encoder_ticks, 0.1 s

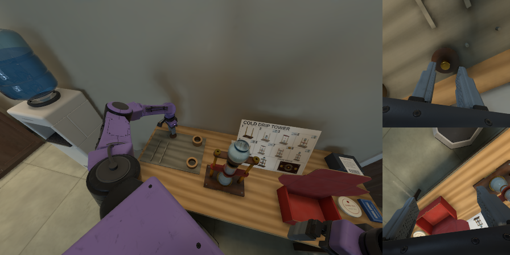R joints 151 57 62 142 -20 -100 105, 281 -159 414, 0 0 -100, 0 100 0, 94. L joints 76 72 70 66 -61 -68 1, 462 578 74, 0 0 -100, 17 99 0, 34. Torso joints 819. Base. Head 43 48. Camera 108 54 793, 49 46 -74, 68 -73 0
3767,2698,2751,3666,1816,910,3247,94,2913,2863,2846,2803,1353,1272,2063,34,819,0,0,2048,2537,2593

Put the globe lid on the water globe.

3767,2698,2751,3666,1816,909,3247,94,2906,2857,2845,2798,1354,1282,2061,34,819,0,0,2048,2537,2593
